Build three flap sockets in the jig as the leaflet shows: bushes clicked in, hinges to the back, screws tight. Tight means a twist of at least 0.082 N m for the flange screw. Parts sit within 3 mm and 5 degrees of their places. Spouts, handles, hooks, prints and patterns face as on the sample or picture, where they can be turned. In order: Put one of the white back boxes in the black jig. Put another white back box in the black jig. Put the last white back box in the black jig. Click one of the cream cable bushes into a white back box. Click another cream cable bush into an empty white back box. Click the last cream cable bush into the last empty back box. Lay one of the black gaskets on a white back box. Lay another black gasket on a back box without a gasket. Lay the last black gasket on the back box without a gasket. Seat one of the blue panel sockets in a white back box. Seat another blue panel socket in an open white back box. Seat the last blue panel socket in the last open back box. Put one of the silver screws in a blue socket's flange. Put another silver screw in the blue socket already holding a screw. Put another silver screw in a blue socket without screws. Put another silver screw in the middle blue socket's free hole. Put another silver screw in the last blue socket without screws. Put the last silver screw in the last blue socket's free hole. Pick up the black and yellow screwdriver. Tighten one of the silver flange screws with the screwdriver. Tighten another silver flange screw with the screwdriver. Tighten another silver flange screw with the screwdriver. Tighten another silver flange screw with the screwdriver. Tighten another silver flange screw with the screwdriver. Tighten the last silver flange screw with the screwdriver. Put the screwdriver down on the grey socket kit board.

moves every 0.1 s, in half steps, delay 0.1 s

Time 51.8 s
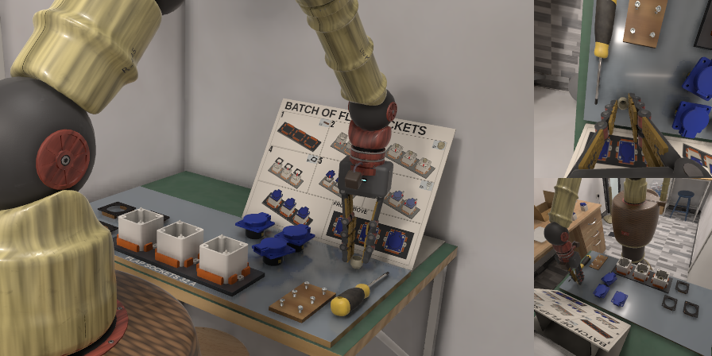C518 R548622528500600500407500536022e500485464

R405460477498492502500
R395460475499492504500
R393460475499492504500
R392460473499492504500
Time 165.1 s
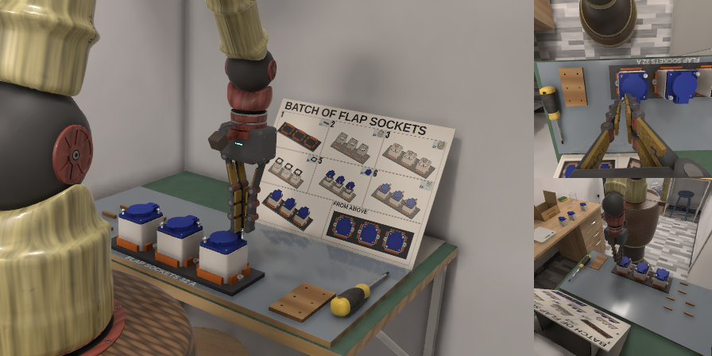C518 R494606518500600500417500555008e469459452

R501504496
R501502496
R502502498
R500500498
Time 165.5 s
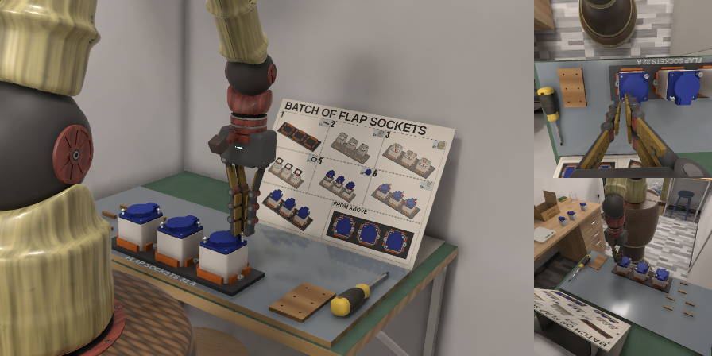C518 R494608517500600500417500555008e469459453

hold
hold
R502498498500500500509
hold
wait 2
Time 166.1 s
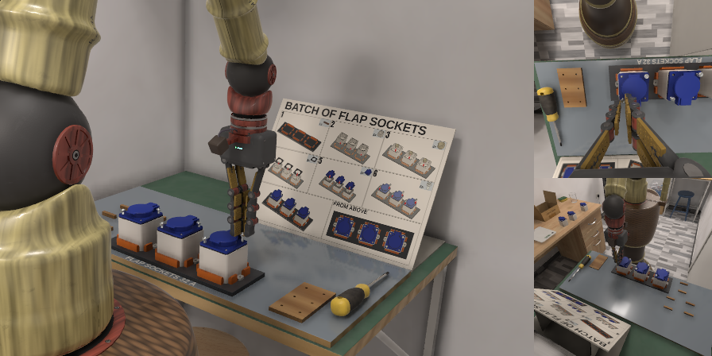C518 R494608518500600499417500555008e469460453

hold
hold
R500498498
hold
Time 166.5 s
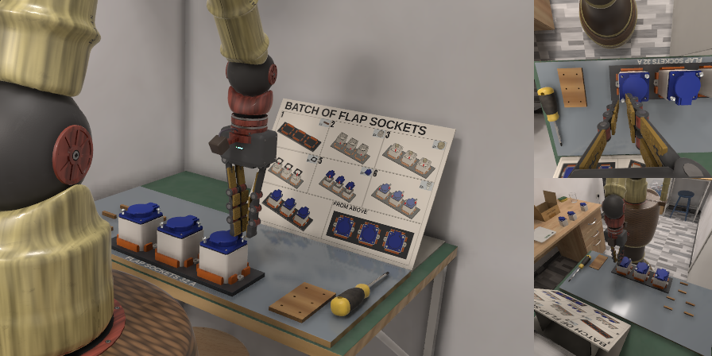C518 R495608517500600499417500555016e469460453

hold
R502484498
R507472494502500500522
R525470483
R544482468
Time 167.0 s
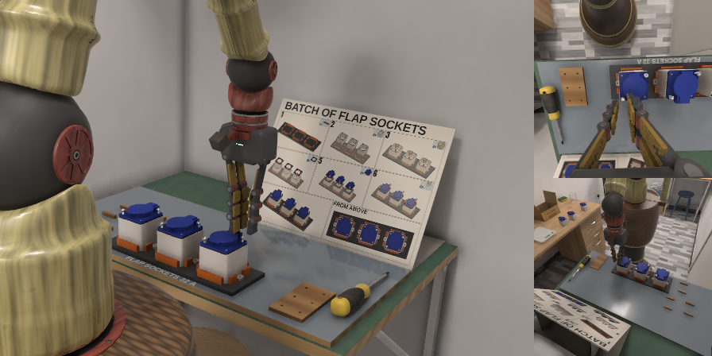C518 R495605518500600500417500555017e469458452

R568498455
R585512447
R594522442
R596526439
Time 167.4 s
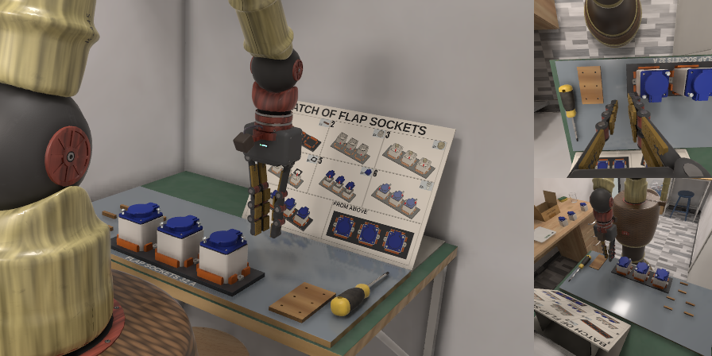C518 R507605510500600500417500555024e475457448

R596528439500502498500
R596526439
R590526442
R583524448
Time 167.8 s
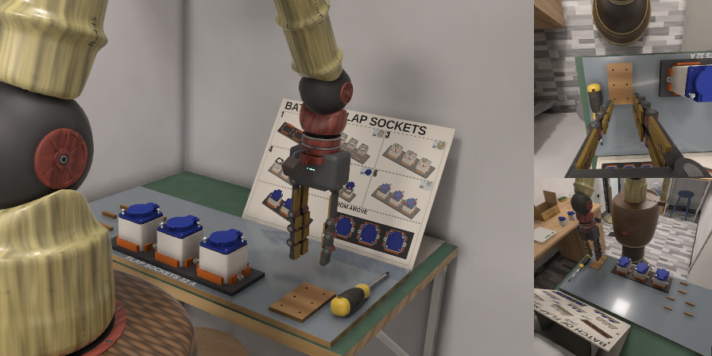C518 R527611498499600500417499556039e486461445

R562516463
R540508475
R516502488
hold
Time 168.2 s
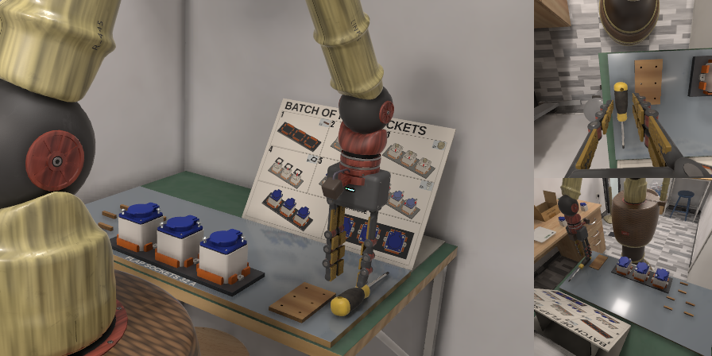C518 R540615490499600500417499556039e494464442

R498498498
hold
hold
R498508498
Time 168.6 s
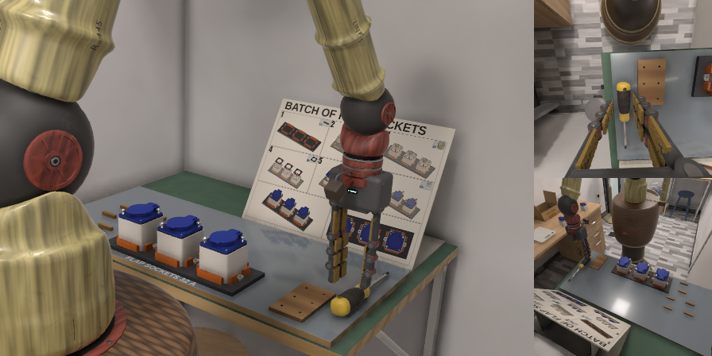C518 R541615490500600500417500556039e495464442

R498520498
R496538499
R498544500
R498536498
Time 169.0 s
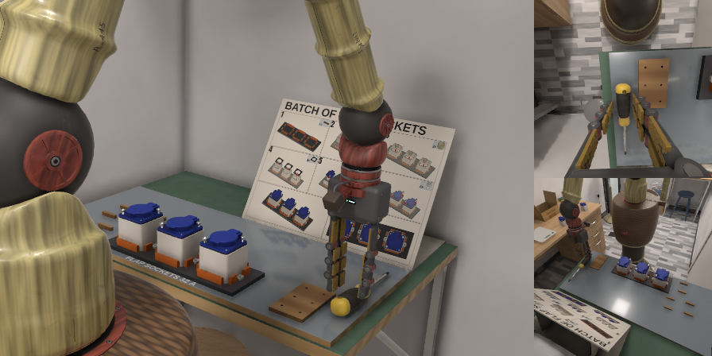C518 R540621490500600500417500556039e496467444

R500522498500500500491
R500510498
R500504498
R500500498
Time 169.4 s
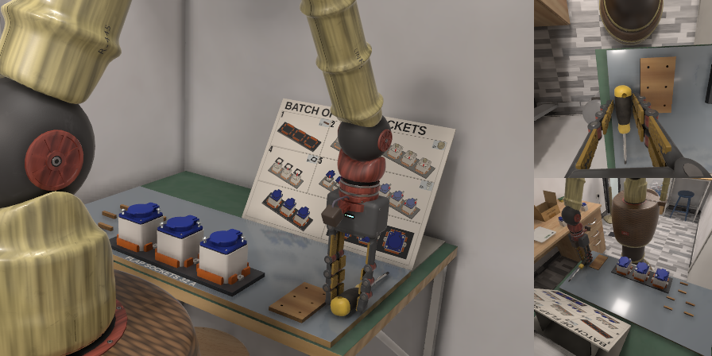C518 R540626490500600500417500556037e498471446

hold
R498498498500500500495
hold
hold
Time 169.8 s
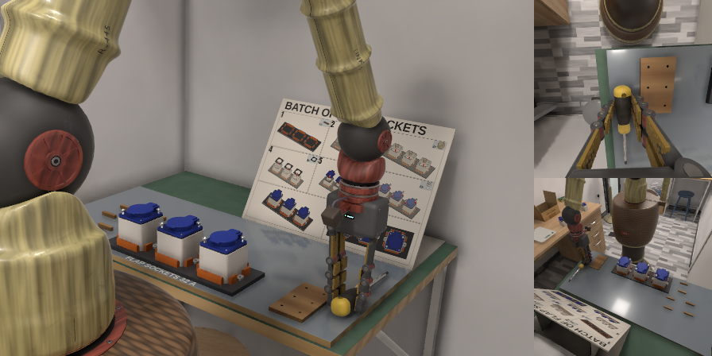C518 R540626490500600500417500556032e498471446

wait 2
R507488492496494503500
R516478488491486506500
R527464490488478509500
R529456492484474510500
